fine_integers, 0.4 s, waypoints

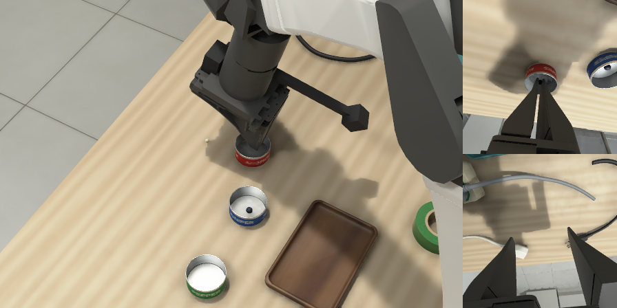R 394 -294 122, 3 2 -100, -7 100 2, 75. L 400 106 28, 24 0 -97, 0 100 0, 5. Camera 178 572 691, 29 -52 -80, -87 -49 1
39354,-29410,12195,-1060,31112,353,7500,40005,10648,2818,-59,29040,39,525

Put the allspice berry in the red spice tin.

39352,-29405,12194,-1063,31113,354,7500,40033,10621,1641,-72,29032,31,1693
